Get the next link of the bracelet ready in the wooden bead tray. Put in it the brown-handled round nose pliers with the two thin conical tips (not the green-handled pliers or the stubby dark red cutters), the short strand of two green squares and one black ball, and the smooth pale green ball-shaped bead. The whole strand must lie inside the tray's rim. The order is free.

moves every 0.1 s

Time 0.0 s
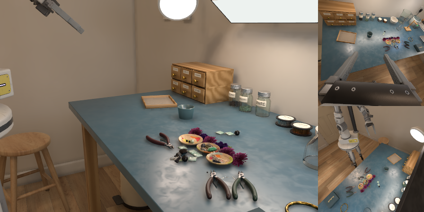C516 R438510498574567498512484402080e374410438

hold
R500502500
R500508500e500508500
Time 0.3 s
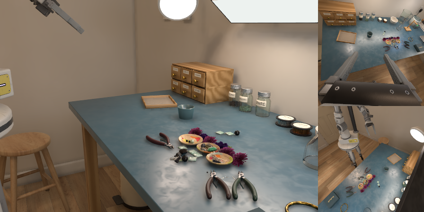C516 R438510498574567498512484402080e375410438

R500516500e499516499
R500523500e500523500
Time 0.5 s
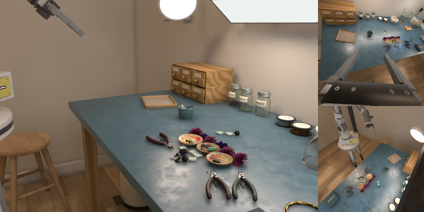C516 R438513498574567498512484402080e375413438

R500527500e503524503
R500528500e504524503
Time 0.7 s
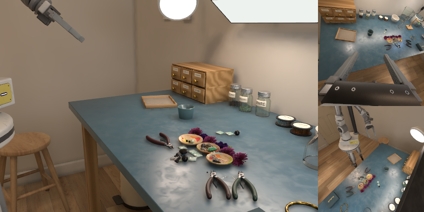C516 R438519498574567498512484402080e375418439

R500524500e501523501
R500522500e500523500
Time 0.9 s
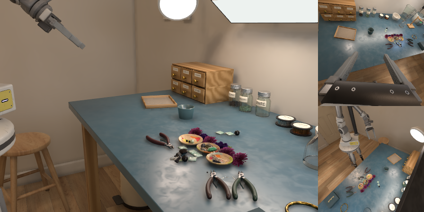C516 R438524498574567498512484402080e376422439

R500523500e500523500
R500522500e500523500
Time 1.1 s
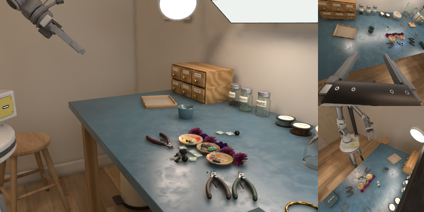C516 R438529498574567498512484402080e376427439

R500522500e500522500
R500521500e499522499
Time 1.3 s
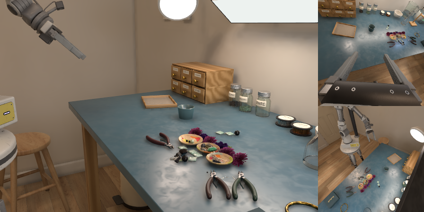C516 R438533498574567498512484402080e376431439

R500517500e496521497
R500509500e495515496
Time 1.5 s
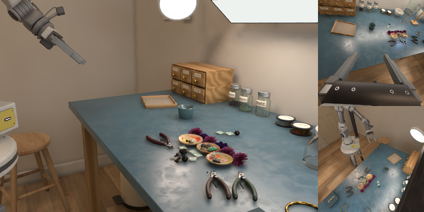C516 R438537498574567498512484402080e375436439

hold
hold
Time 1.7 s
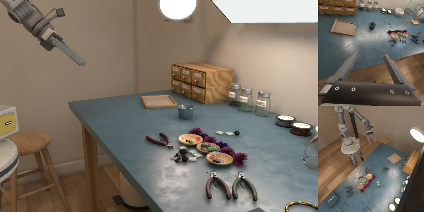C516 R438537498574567498512484402080e374437438

hold
hold
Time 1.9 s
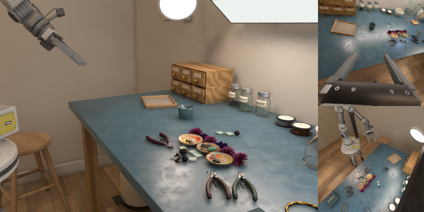C516 R438537498574567498512484402080e374437438

hold
R507502493500503500500
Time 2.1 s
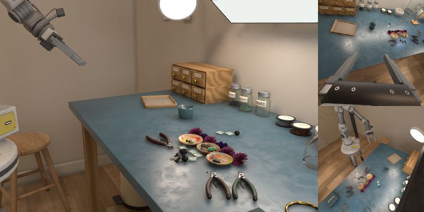C516 R438537498574567498512484402080e374437438

R516503484501506500500
R526506474501511499500
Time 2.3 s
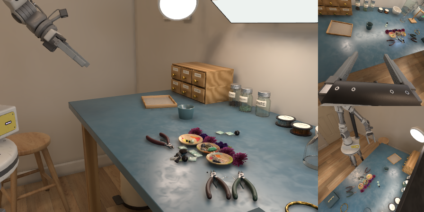C516 R442538494574567495506485401080e375437438

R533508467501515499500
R538510463501518499500
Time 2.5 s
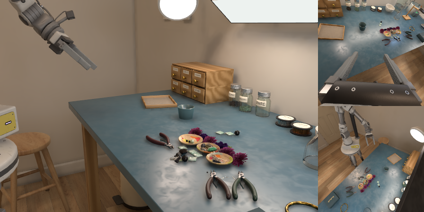C516 R450540487573567486495485401080e378438439

R539510461502520498492
R537510464502520498500
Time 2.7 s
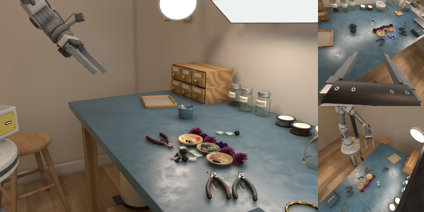C516 R457542479572566477481487403073e383439440

R536510465501521498485
R535510466501521498500
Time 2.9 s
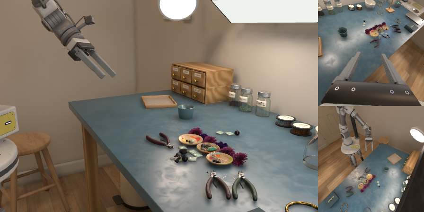C516 R465544472568565467467488406064e388440442

R533510467501520497493
R533510468501520497500
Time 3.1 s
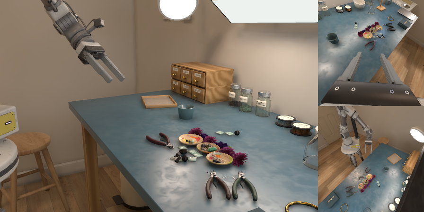C516 R471546466564565459454490412057e394443444

R532510470501520498493
R531511470500521498500
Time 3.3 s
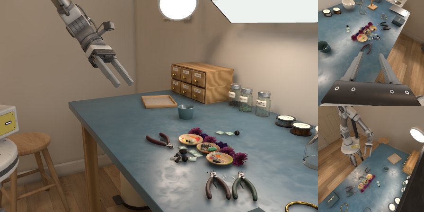C516 R478548460558564450442491419050e401445445

R531511470500521497492
R531511470500521497500
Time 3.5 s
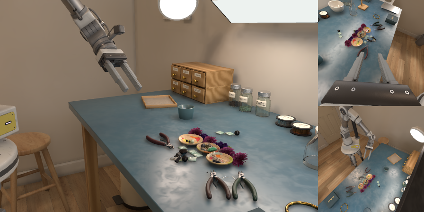C516 R484551453551563442430492429042e408449447

R531510470501520497493
R530511470500520498500
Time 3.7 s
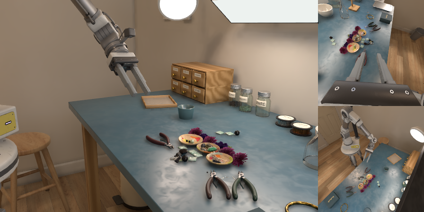C516 R491553447544563435420494440035e414453448

R531512470500520498492
R532512470500520498500
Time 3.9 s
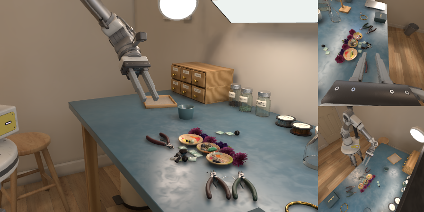C516 R497555441534562430412494452027e421458448

R533512468500520497497
R534513467499520497500
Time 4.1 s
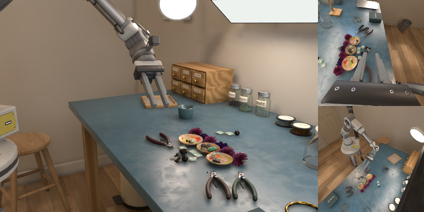C516 R504557435525561425406496465024e428464448

R534514466499520497500
R536515464499520498500
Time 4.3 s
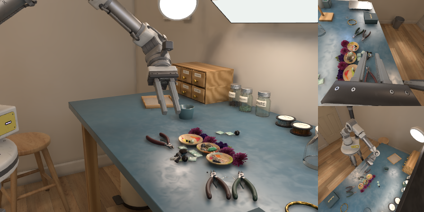C516 R511560428515561422402497479024e435472448

R538516463499519498500
R538517463499518498500
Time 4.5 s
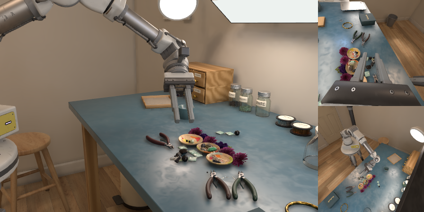C516 R518564420504560420400498493024e442483446

R535516464499515497500
R530515467499510498500
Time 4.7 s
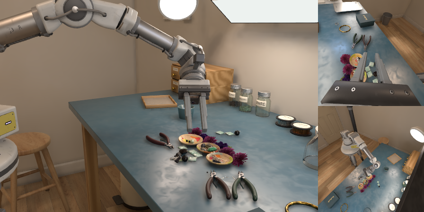C516 R525567413497560420400499503024e449496444

R525514471
R517513479
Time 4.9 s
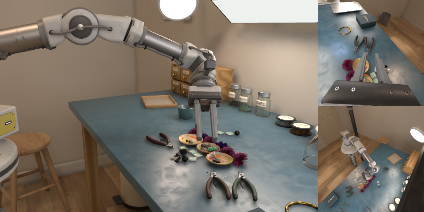C516 R529570408495559420400499505024e452506442

R511510485
R506506492
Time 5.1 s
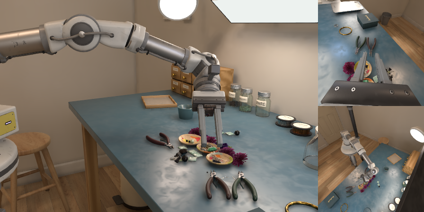C516 R531572405496559420400500505024e454510441

hold
hold
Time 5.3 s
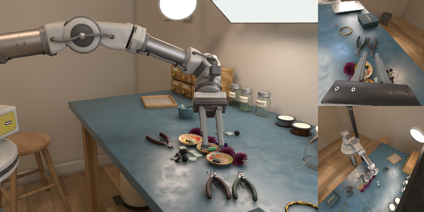C516 R532572405496559420400500505024e454511440

hold
R499505493
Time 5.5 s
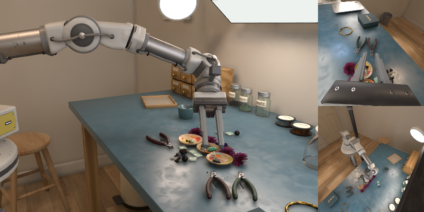C516 R532572405496559419400500505024e454511440

R497511486
R496517480
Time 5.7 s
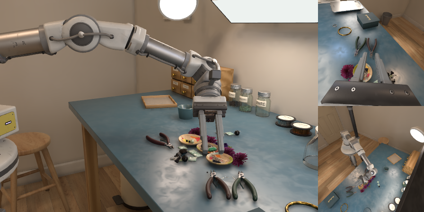C516 R531575401496559419400500505024e454510439

R497518482
R498518484
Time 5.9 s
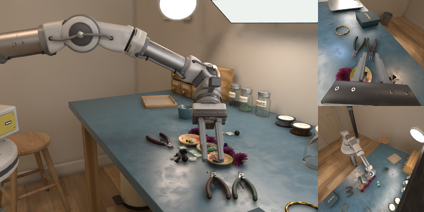C516 R530579398496559419400500505024e454510437

R499516488
R499513493
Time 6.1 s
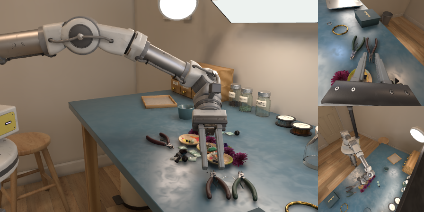C516 R530582395496559419400500505024e454511436

R500510496
hold
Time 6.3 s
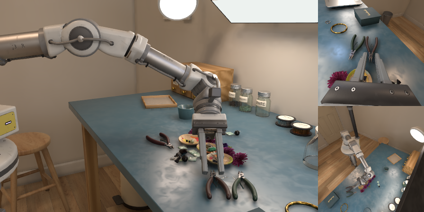C516 R530584395496559419400500505024e455512436

R500501500
hold
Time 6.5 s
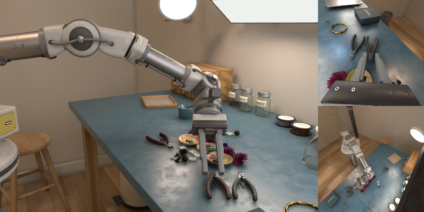C516 R530584395496559419400500505024e455513435

R500500500500500500476
R500500500
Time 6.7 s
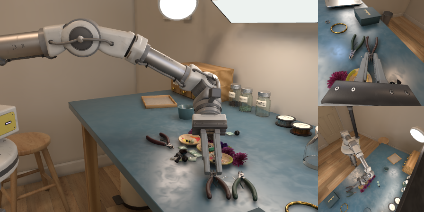C516 R530584395496559419400500505011e455512435

hold
hold
R500498500
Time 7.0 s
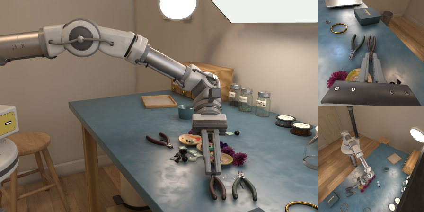C516 R530584395496559419400500505010e455512435

R500493500
R500486501
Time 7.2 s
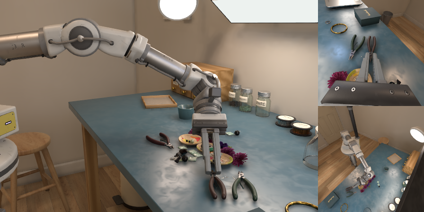C516 R530583395496559419400500505010e455512435

R500480502
R499479503
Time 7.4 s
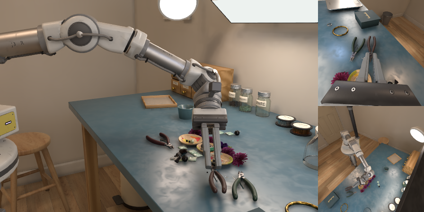C516 R530579395496559420400500505010e454509436

R499480504
R499486503
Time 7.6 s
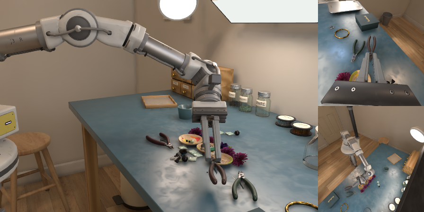C516 R530575396496559420400500505010e453506436

R500493502
hold
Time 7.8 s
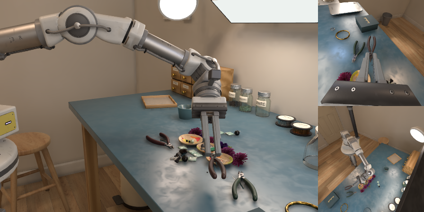C516 R530573396496559420400500505010e453505436

hold
hold
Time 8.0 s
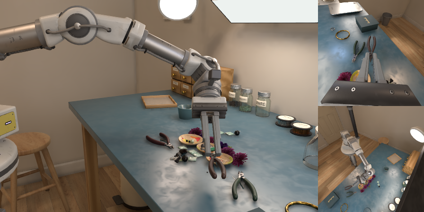C516 R530573396496559420400500505010e453505436

R498497508
R496493518
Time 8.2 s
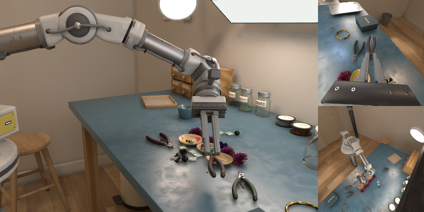C516 R529573398496559419400500505010e453505436

R493491532500497500500
R491491541500494500500
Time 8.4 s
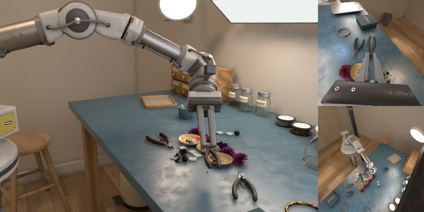C516 R528571405498559419400500502010e452502439

R489491550500491500500
R488492553500490500500e486475521
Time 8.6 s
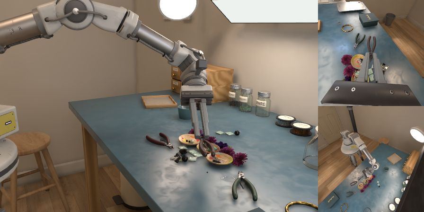C516 R526569415504559419400500495010e449497444

R487493555500488500500
R487494556500487500500
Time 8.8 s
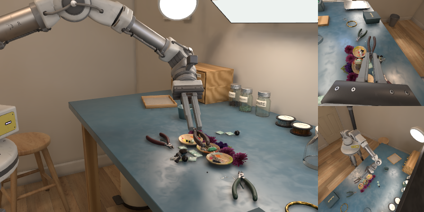C516 R523568426511559420401500487010e446492448

R488495556500487500500
R488495556500486500500
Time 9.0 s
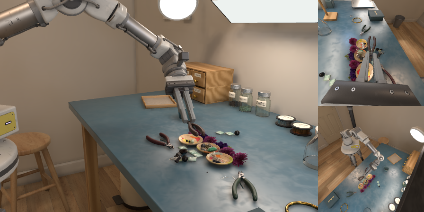C516 R520567437518559421403500478010e443488453

R488496557500485501500
R487496557500485500500
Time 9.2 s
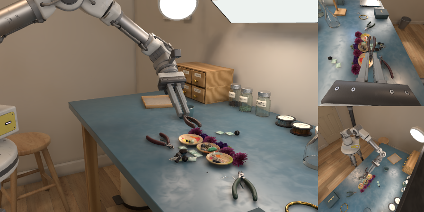C516 R518566449526559424406500467010e439485458

R488498556500485500500
R487498556500485500500
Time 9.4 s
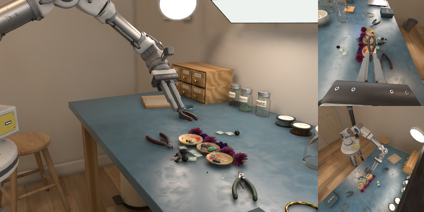C516 R515566460534559427410500457010e436483462

R487498557500484500500
R487498558500484500500
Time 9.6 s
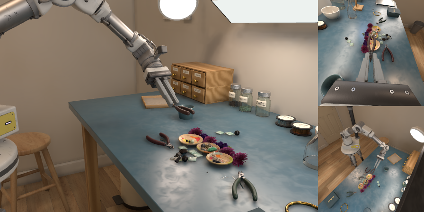C516 R512565472542559431415500447010e433482467

R488499558500484500500
R488501558500484500500
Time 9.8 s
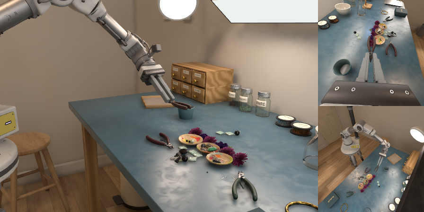C516 R510565484550559437421500438010e430481471

R487501558500484500500
R487501557500485500500
